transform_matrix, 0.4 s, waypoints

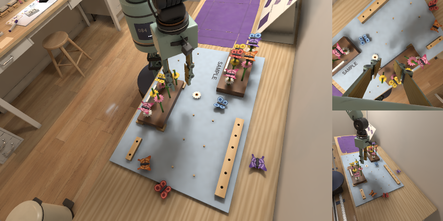R 705 253 989, 0 -1 -100, 41 -91 1, 52. Base. Camera 1179 317 1531, -53 -17 -83, -7 99 -15
matrix: 0.914 0.407 0.003 0.705 0.407 -0.914 -0.008 0.253 0.000 0.009 -1.000 0.989; gripper: 0.052
base: 0.000 0.000 0.000

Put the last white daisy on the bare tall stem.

matrix: 0.921 0.389 0.001 0.663 0.389 -0.921 -0.003 0.315 0.000 0.003 -1.000 0.891
